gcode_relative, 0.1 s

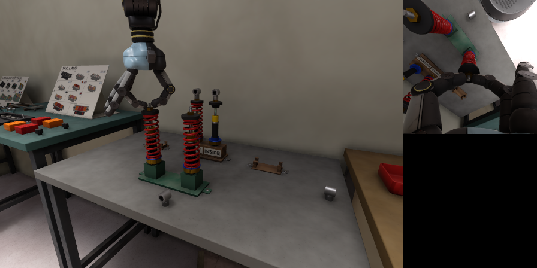R 653 129 236, 1 0 -100, -69 73 -1, 9, tips 0 -19 159, 30 109 169, 0 13 161, -30 113 166. Camera 141 -244 343, 89 35 -30, 37 -93 0

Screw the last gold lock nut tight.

G91 G1 X0.6 Y0.1 Z-0.3 A0.1 B0.2 C-10.2 S0.0
M100 (index) 0.0 -1.3 0.5
M100 (ring) 0.0 -2.4 1.3
